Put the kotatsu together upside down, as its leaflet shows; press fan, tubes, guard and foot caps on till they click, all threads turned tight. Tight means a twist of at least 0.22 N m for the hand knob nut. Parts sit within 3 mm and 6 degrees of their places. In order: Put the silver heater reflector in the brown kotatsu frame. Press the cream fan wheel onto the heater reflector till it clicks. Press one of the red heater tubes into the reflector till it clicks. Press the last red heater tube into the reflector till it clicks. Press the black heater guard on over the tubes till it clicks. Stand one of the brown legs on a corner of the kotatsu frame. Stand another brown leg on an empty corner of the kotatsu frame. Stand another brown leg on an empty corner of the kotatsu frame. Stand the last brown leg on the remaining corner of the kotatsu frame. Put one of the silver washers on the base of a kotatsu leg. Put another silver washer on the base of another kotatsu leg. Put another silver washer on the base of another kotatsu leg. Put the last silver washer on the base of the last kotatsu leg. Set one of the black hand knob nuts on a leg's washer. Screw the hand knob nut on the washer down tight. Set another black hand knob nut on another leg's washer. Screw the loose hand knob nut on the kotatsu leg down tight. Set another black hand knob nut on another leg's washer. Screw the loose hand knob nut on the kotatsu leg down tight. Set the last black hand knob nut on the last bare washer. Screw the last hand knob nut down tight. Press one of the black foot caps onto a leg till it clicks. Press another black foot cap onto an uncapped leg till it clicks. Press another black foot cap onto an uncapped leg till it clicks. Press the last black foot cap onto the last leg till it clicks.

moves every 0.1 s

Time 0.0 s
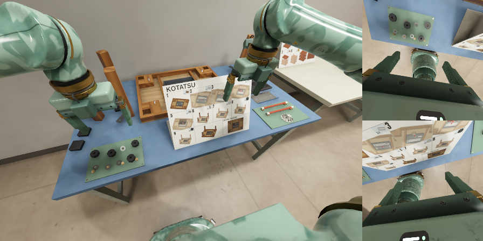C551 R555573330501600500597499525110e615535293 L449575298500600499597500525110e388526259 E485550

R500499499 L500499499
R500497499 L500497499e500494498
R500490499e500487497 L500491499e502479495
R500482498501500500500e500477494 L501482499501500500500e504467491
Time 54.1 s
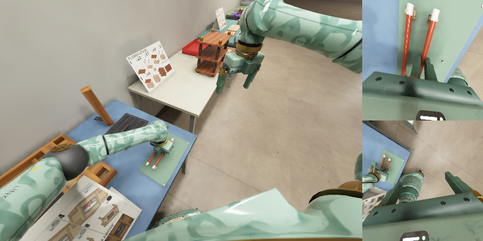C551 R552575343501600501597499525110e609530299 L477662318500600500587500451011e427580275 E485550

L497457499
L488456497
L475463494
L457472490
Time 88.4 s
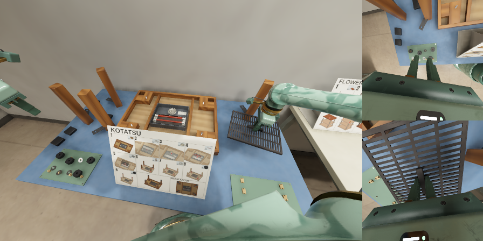C551 R595628334500600500539500592014e630549274 L378576317490598518586518453021e370537238 E485550

B513521523
B517528530
B520532536
B523537542
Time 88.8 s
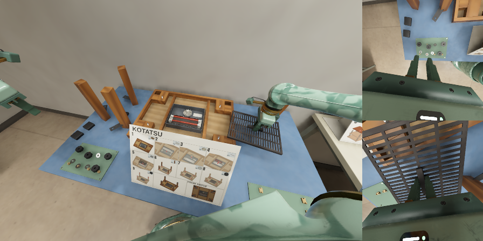C551 R595628334500600500539500592014e632549272 L378576317490598518586518453021e373537238 E485550

B524540545
B525542546
B525542547
B524540545
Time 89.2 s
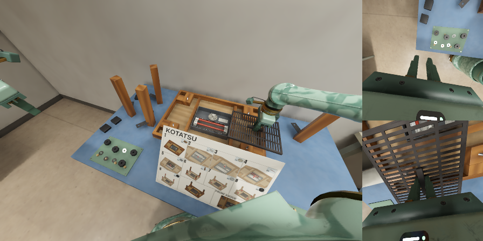C551 R596628334501600500539500592014e630549274 L378576317490598518586518453021e371537237 E485550

B523537542
B521533537
B517528531
B513521524
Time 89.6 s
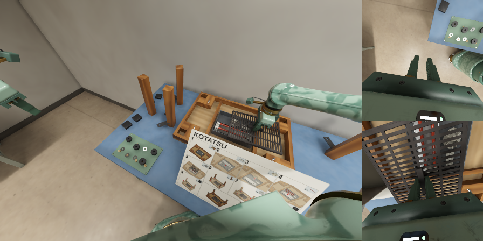C551 R596628334501600500539500592014e632548273 L379577317490598518586517453021e372537237 E485550

B509514516
hold
hold
hold
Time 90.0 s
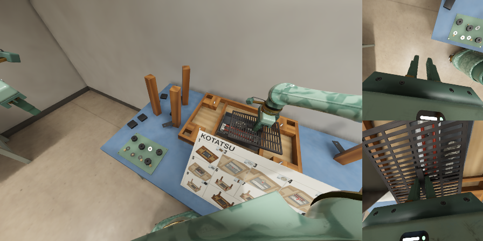C551 R596628334501600500539500592014e630549274 L378576317490598518586518453021e370537237 E485550

hold
hold
hold
hold
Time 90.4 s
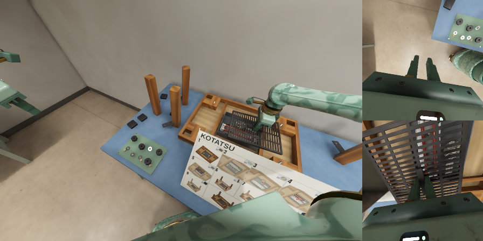C551 R595628334500600500539500592014e629549274 L378576317490598518586518453021e370537237 E485550

R500502506500501500500
R499506516500503500500
R496514531500505500500
R494520542501506500500
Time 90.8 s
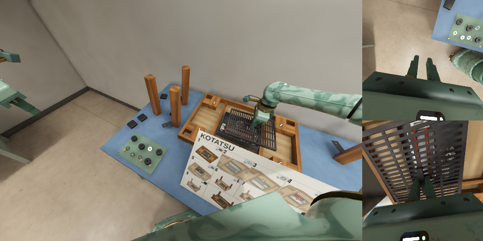C551 R595632343500600499543501590014e626552280 L378576317490598518586518453021e370537237 E485550

R493523540501506500500
R494523531501505500500
R497524517
R499523507
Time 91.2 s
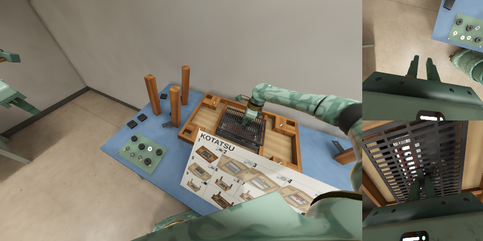C551 R593643353500600499548501588014e616559290 L378576317490598518586518453021e370537237 E485550

R500515501
hold
hold
hold
hold
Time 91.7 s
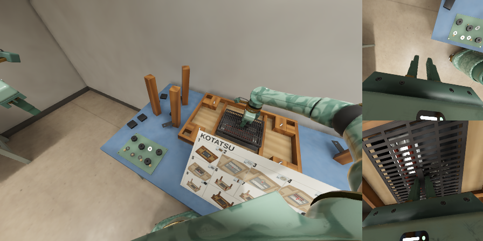C551 R593646354500600500548500588014e615561291 L378576317490598518586518453021e370537237 E485550

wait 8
R501499499
hold
hold
hold
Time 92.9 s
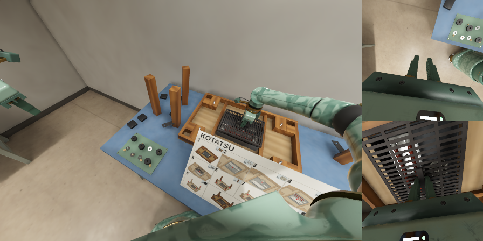C551 R593646353500600500548500588014e615561291 L378576317490598518586518453021e370537237 E485550

R500501499500501500500
R500503499
R500506500
R500508500
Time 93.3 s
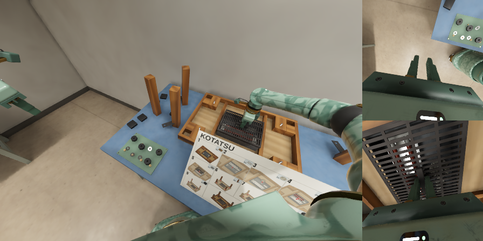C551 R593647353500600500549500587014e614562291 L378576317490598518586518453021e370537237 E485550

R500511499500500499500
R501513499
R501512500
R501512499
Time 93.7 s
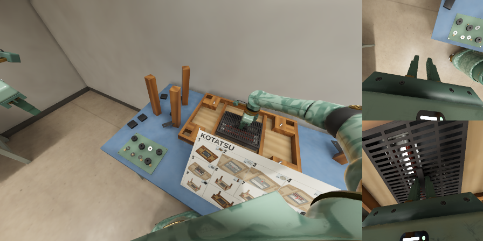C551 R593650354501600500549500587014e613564292 L378576317490598519586518453021e371537238 E485550

R501513499
hold
hold
R501508499
R501504499
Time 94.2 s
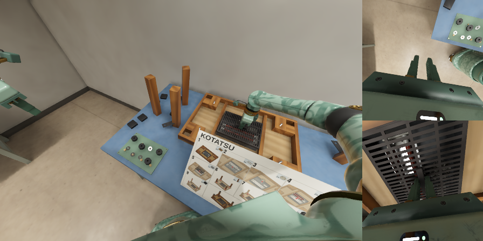C551 R593650354501600500549499587014e613564292 L378577317490598518586518453021e371537237 E485550

R501500499
R501497499
R501496499
hold
hold
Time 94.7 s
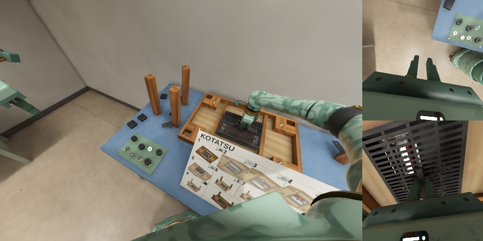C551 R593650353501600500549500587014e614564291 L378576317490598518586518453021e370537237 E485550

R501496500500500500517
hold
R500498499
hold
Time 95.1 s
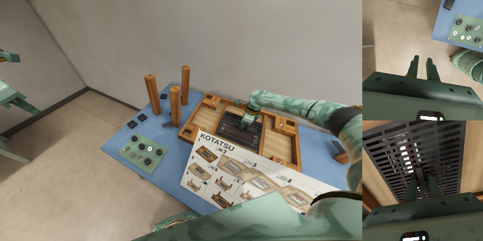C551 R593649354501600500549499587031e614563291 L378576317490598518586518453021e370537237 E485550

hold
hold
hold
R499488500
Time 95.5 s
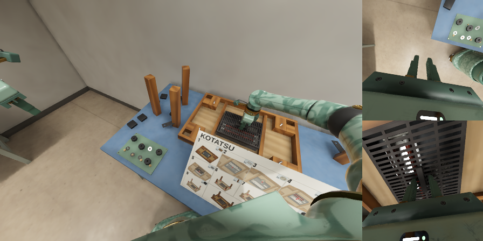C551 R593650353501600500549500587031e614563291 L378576317490598518586518453021e370537237 E485550

R498477499
R496468496
R492464491499500498500
R484459483497500496500e509479497
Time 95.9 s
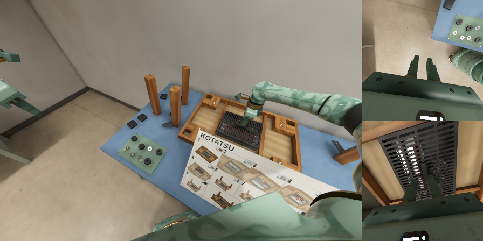C551 R590636351502600500549499587031e617558289 L378576317490598518586518453021e370537237 E485550

R476455475496500494500
R470450469495500493500
R469447467494500492500
R468445466494500492500
